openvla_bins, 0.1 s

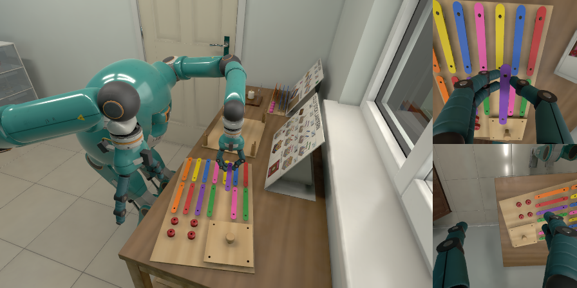R -180 116 553, -3 82 57, 32 -54 78, 126, tips 0 -75 146, 12 74 147, -12 74 147. L 51 86 886, -2 82 57, 99 8 -8, 13, tips 0 16 146, 12 -15 147, -12 -15 147. Base. Camera 666, 3 -82 -57

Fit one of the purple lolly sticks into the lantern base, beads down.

128 128 128 128 128 128 255 128 128 128 128 128 128 128 128 128 134 112 138 128 128 128 1 128 128 128 128 128 128 128 128 128 128 128 128
